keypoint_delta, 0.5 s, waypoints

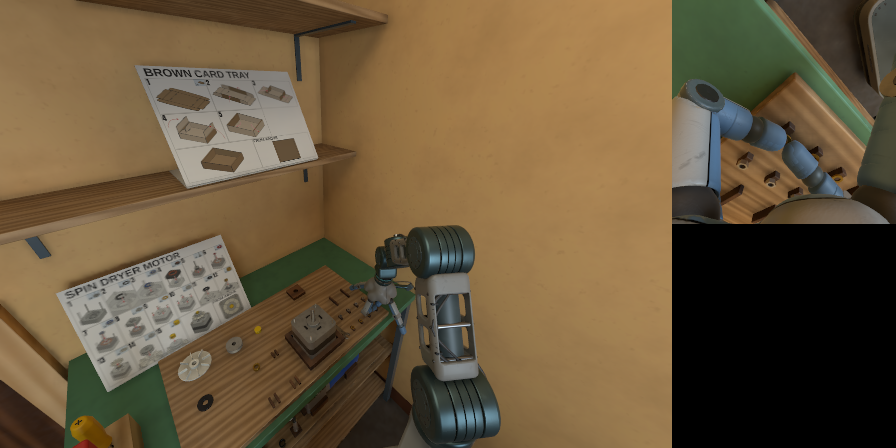R 144 712 604, -7 99 8, -73 0 -68, 3, tips 0 -11 128, 120 0 142, 0 11 127, -119 0 142. Base. Camera 731, 0 50 87, 100 0 0

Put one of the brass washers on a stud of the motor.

R444445461505501489510500498t500501499i490500507m500498498r509500507 B500500500
